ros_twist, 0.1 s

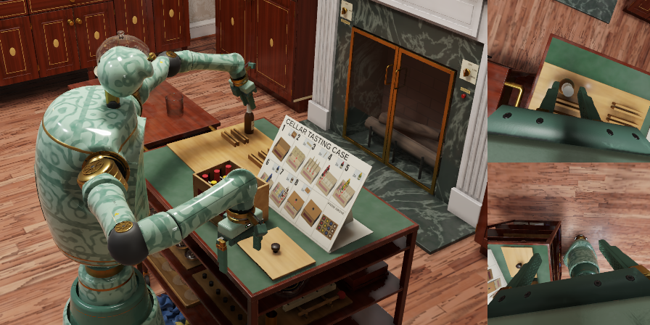R 420 -382 1040, 0 0 -100, -72 -70 0, 110. L 499 724 917, 29 21 -93, 59 -80 0, 36. Base. Camera 371 -1654 2072, 4 86 -51, 100 -4 0

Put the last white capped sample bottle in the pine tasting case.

right_twist: {linear: {x: 0.000, y: 0.000, z: 0.000}, angular: {x: 0.00, y: 0.00, z: 0.00}}
right_gripper: {position: 0.110}
left_twist: {linear: {x: 0.000, y: 0.000, z: 0.000}, angular: {x: 0.00, y: 0.00, z: 0.00}}
left_gripper: {position: 0.000}
cmd_vel: {linear: {x: 0.000, y: 0.000}, angular: {z: 0.00}}
